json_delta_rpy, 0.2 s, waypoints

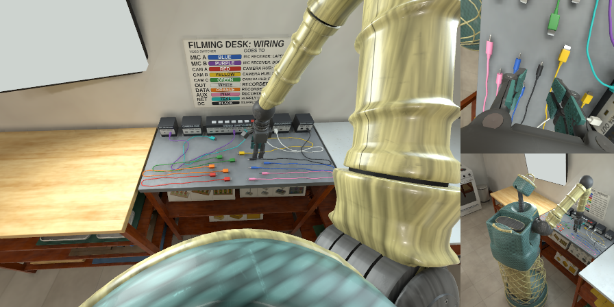R 593 -379 71, 0 0 -100, 93 -36 0, 50. Base. Head -24 49. Camera 121 -32 702, 60 -27 -75, -40 -91 0

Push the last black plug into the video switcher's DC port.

{"arm": {"position": {"x": 0.2, "y": 1.2, "z": -2.1}, "rotation": {"roll": 0.2, "pitch": -0.2, "yaw": 0.3}}, "base": {"forward": 0.1, "left": 0.0, "turn_left": 0.0}}
